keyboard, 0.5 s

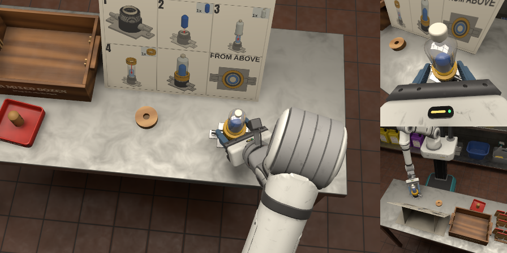R 115 1139 451, -33 62 71, 91 0 41, 68. Camera 1192, 0 93 37, 100 0 0

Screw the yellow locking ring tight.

> r1 s2 q41
